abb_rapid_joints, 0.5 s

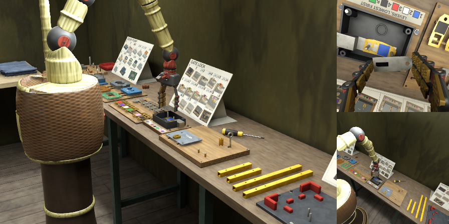R joints -8 29 35 93 6 24 -32, 553 82 85, -3 4 -100, -56 82 5, 79. Torso joints 410. Base. Camera -19 -1983 801, 25 91 -33, 96 -27 -1
MoveAbsJ [-7.6,29.2,34.6,93.1,5.9,24.0,-32.2], vmax, fine, tool0;
g_MoveTo 78.8;
Set_torso [409.8];
Set_base [0.0,0.0,0.0];

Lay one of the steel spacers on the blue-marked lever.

MoveAbsJ [-3.7,29.9,35.2,93.4,7.6,22.0,-18.3], vmax, fine, tool0;
g_MoveTo 73.0;
Set_base [0.1,-0.1,0.0];
